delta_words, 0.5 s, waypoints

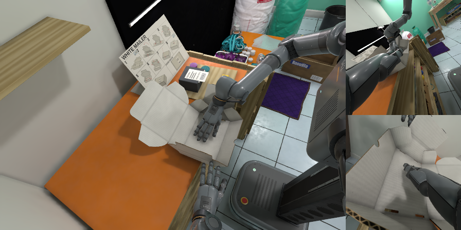R 91 784 463, 2 100 4, -68 5 -74, 29, tips 57 103 74, 34 144 95, 6 153 101, -22 144 97. L 39 737 145, 7 94 32, -21 33 -92, 29, tips 58 -103 74, 33 -142 96, 6 -156 98, -22 -145 97. Camera 1641, -12 81 57, 99 14 0

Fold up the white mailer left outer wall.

R right 2 down 6 away 2 tipaway 1 tipright 2 close 15i500500500m500492509r500500500 L left 40 up 11 near 58 tipnear 5 ccw 16 tipleft 1 close 1i500500500m500503504r500500500
